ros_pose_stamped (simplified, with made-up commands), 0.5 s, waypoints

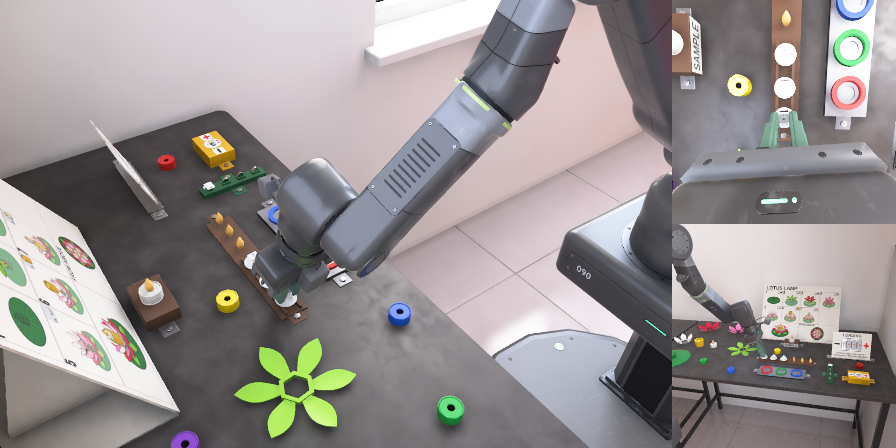R 594 -252 33, 6 -34 -94, -99 -15 0, 14. Camera 847 291 668, -40 -64 -65, -85 53 0
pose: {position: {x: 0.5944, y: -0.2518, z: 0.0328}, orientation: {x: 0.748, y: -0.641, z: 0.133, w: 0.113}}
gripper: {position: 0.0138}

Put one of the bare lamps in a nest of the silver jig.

pose: {position: {x: 0.5563, y: -0.2753, z: 0.0528}, orientation: {x: 0.748, y: -0.640, z: 0.130, w: 0.113}}
gripper: {position: 0.0082}
